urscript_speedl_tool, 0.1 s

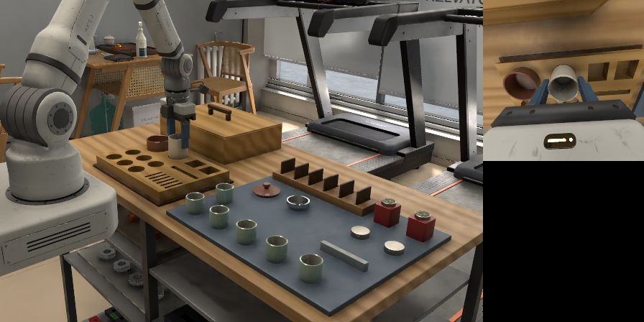R -173 473 1405, 0 100 0, 66 0 -75, 56. Base. Camera 554, 1 35 94, 100 -2 0

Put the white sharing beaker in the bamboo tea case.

speedl(in_tool([0.000, 0.000, 0.059, 0.00, 0.00, 0.00]), a=5)
rq_move(140)
set_base([0.000, 0.000, 0.00])
